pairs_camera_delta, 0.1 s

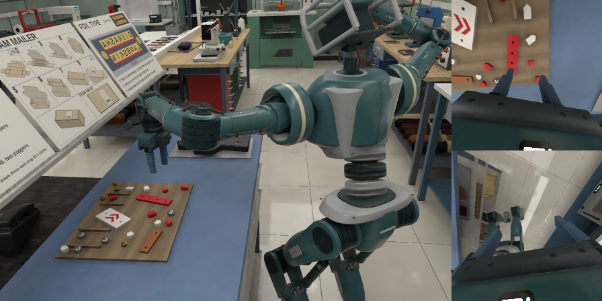R 524 -360 1464, 4 90 43, 90 -22 38, 110. L -214 47 1168, 5 91 42, 44 -39 81, 53. Base. Camera 646, -5 -90 -43

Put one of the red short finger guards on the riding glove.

R: position x=+0 y=+0 z=+0 | L: position x=+7 y=+32 z=+23 rotation rx=+0.0 ry=-0.5 rz=-0.2 grip=-24 | base forward=+0 left=+0 turn_left=+0.0
